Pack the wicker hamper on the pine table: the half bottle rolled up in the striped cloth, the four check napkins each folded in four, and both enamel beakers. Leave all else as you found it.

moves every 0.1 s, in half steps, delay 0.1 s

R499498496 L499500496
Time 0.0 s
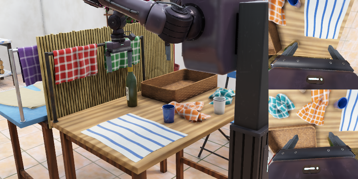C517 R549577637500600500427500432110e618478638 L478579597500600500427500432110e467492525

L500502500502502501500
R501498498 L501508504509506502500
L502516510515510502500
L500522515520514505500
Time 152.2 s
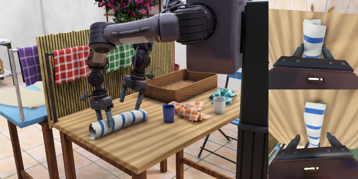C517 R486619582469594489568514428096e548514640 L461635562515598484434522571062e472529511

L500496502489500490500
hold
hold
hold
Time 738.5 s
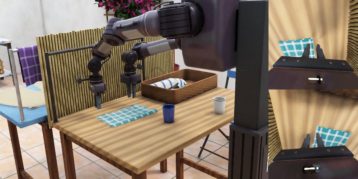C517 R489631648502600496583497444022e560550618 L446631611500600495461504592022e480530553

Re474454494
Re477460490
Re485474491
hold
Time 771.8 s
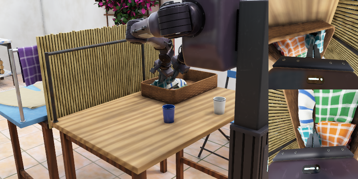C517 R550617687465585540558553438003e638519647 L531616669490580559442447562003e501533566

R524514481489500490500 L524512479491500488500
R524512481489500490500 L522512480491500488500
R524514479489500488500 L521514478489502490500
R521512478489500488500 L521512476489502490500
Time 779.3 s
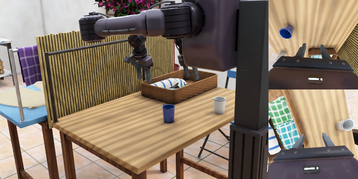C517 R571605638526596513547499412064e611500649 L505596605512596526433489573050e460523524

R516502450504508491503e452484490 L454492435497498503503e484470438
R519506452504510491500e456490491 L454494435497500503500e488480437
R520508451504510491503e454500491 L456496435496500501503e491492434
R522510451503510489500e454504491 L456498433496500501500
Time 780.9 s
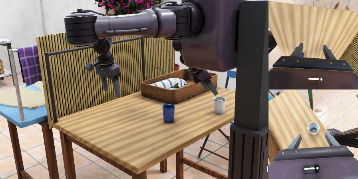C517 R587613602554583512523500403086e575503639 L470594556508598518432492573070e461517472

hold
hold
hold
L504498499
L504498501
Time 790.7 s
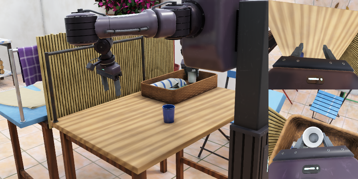C517 R587628735521584550592500461058e612529650 L471594557508598518432492573070e461518472

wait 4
R499496496
hold
hold
hold
R501498498
R501502498
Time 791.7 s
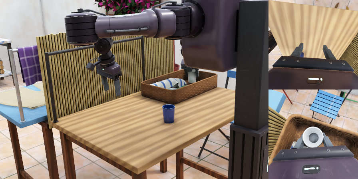C517 R587628735521584550592500461058e611530650 L471594557508598518432492573070e461518472

R501504498
R500504498
R499502496
R499502496500500500500
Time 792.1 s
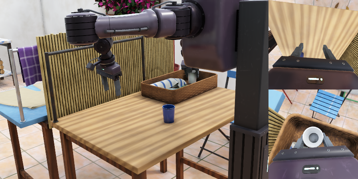C517 R587630736521584550592500461058e611531650 L471594557508598518432492573070e461518472

R500502498
R499502496
R501502496
hold
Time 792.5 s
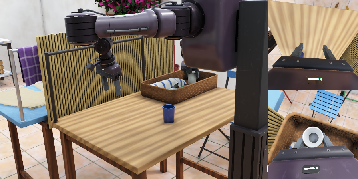C517 R587631736521584550592500461058e610531650 L471594557508598518432492573070e461518472

R501502498
R501504498
hold
R501498498
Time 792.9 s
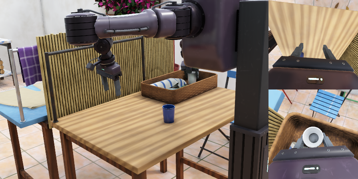C517 R587631736522584550592500461058e609532650 L471594557508598518432492573070e461517472

hold
hold
hold
hold
hold
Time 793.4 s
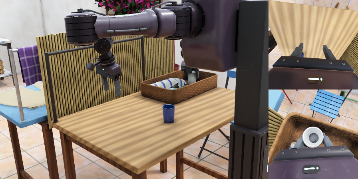C517 R587631736521584550592500461058e610532650 L471594557508598518432492573070e461518472

R501498496500500500510
R501498496500500500508
hold
hold
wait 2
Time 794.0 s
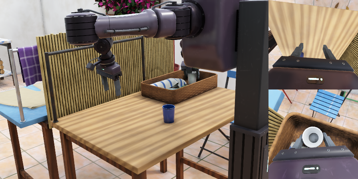C517 R587631736521584550592500461066e610532650 L471594557508598518432492573070e461518472

R500498498500500500506
hold
R499496496
hold
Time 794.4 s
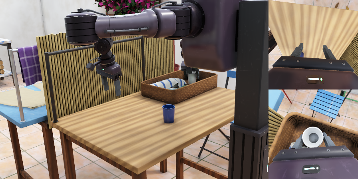C517 R587631736521584550592500461066e609532650 L471594557508598518432492573070e461518472

hold
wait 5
R500492494
R498488492
R497482488
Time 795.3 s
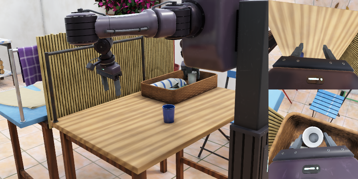C517 R587631735521584550592500461072e610531650 L471594557508598518432492573070e461518472

R494478485
R494474485
R496476483
R496476483
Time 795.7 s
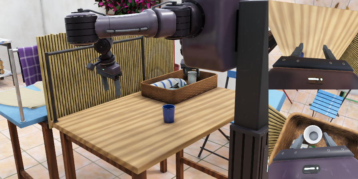C517 R586626733521584550592500461072e613528650 L471594557508598518432492573070e461518472

R495474481
R491468471498504500500
R488464462496506501503
R483456451495506503500
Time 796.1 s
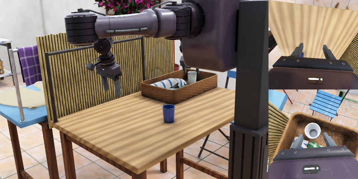C517 R585621729522584549591500460072e617524651 L471594557508598518432492573070e461518472

R481452441495510503504
R479456433492510502500
R476460432492510502505
R474468430492510502500
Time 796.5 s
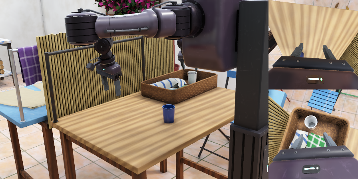C517 R580611716522587544589500454072e622519650 L471594557508598518432492573070e461518472

R470480425492508502500e490490501
R467488422495508503500e484484500
R467494422495508503500e476480502
R467494422495506503500e475476500
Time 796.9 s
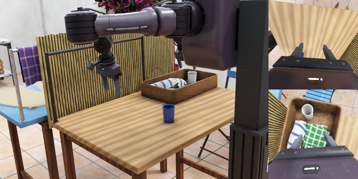C517 R574607701523589539586500448077e621516651 L471594557508598518432492573070e461517472

R467492420495506503500e469470500
R469494419494506501500e460466498
R467494422494506501503e460476498
R467494422495506503500e460476496
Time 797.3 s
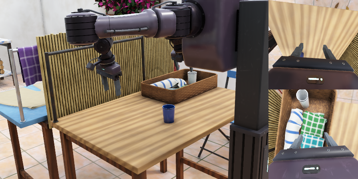C517 R566605684522591534583500444077e615509650 L471594557508598518432492573070e461518472

R467494422495508503500e457476494
R467492422497508503500e457476493
R467494422497506503504e454480491
R467494422495506503500e451476488
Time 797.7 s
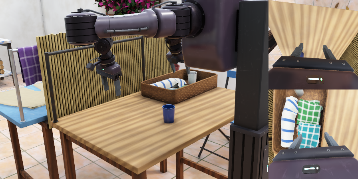C517 R559604667522593530580501440080e607504649 L471594557508598518432492573070e461518472

R467494422495506503500e451478486
R467494422495506503500e452476483
R467494422495506503500e449476480
R470496423494506501500e446478477
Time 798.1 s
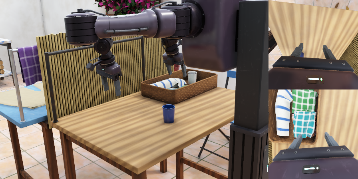C517 R551603649521594526577501436081e596498646 L471594557508598518432492573070e461518472

R472500423496506501503e446486477
R473502420499504502500e452500481
R475502420499504502500e451498478
R475502420496504501500e447492470
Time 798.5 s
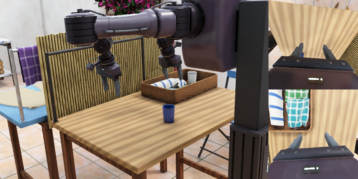C517 R544603632520595523574500433081e585495641 L471594557508598518432492573070e461517472

R473502420496504501500e445486463
R475504420499504502500e447494464
R476504422499504502500e453506469
R476504422498506500500
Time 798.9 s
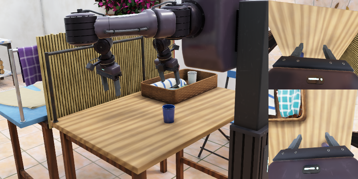C517 R538604615520596521572500431084e573493634 L471594557508598518432492573070e461518472

R476504422498506500503
R476506422497504503500e453500454
R479508425e454496448
R480518431499502502500e457512455
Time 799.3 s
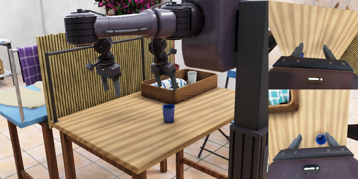C517 R533605597520596518569499428084e562495625 L471594557508598518432492573070e461518472

R485528436499504502503
R490528455
R497524472
R501514487
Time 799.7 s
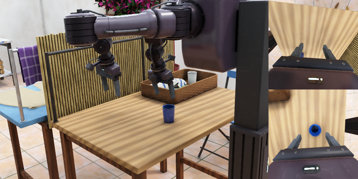C517 R529610583519596518568500426087e553499617 L471594557508598518432492573070e461518472

hold
hold
R502498500
hold
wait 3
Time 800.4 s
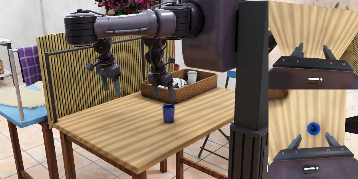C517 R528612582519597518568500426087e552501615 L471594557508598518432492573070e461518472

R502500501
R503502503
hold
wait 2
R504506501
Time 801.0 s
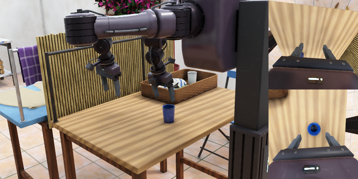C517 R528612582519597518568500426087e552501616 L471594557508598518432492573070e461518472

R507516502500500500497
R509526504
R512534505
R512538505500500500497
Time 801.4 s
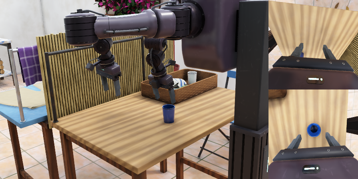C517 R529616583519596518568500426086e552503616 L471594557508598518432492573070e461518472

R512538505
R512538505
R512540505
R510538506e500534506
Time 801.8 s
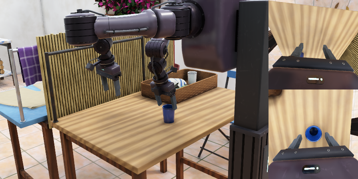C517 R532625584520596518568500426083e551509616 L471594557508598518432492573070e461518472

R512536505500498500497e503536514
R510528506e505532511
R507520504500500502500e504520507
R504508501e501504504
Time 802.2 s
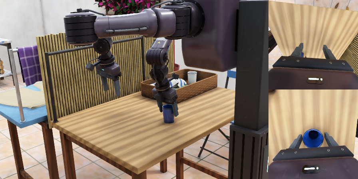C517 R533633586520596518568499427080e551517618 L471594557508598518432492573070e461517472

Re500500500
hold
hold
R502502500500500500494
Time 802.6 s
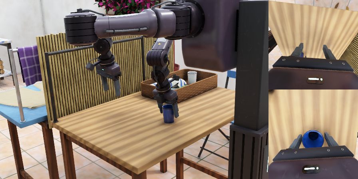C517 R534634586519597518568500427080e551517618 L471594557508598518432492573070e461517472

R500502500
hold
R502500500498502500494
hold
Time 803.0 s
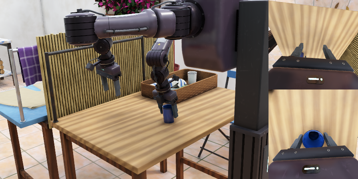C517 R533634586519597518568500427074e551518618 L471594557508598518432492573070e461517472

R502498500500500500494
hold
R502498500500500500494
hold
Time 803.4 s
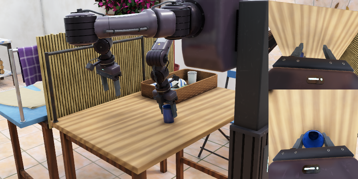C517 R534634586519597517568499427063e552518618 L471594557508598518432492573070e461517472

R502500500500500500494
hold
R502500500500500500494
hold
R502498500
R502486501
R501468506
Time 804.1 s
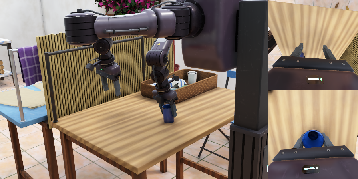C517 R534634586520597517568499426059e552518618 L471594557508598518432492573070e461517472

R502448508500500502500
R502432508e516450514
R503430518e520446515
R503436528502500500500
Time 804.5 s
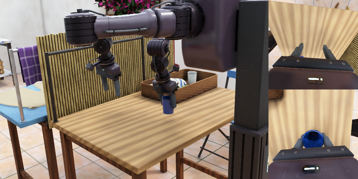C517 R533621588518597517568500427059e554510621 L471594557508598518432492573070e461517472

R507448544
R511462559
R511468567
R512470571
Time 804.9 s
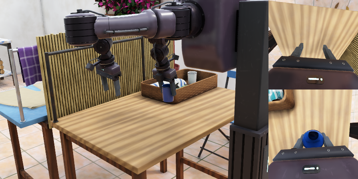C517 R535611599519597518568500427059e562501627 L471594557508598518432492573070e461518472

R512472571
R512474571e543472522
R515480573
R518486572
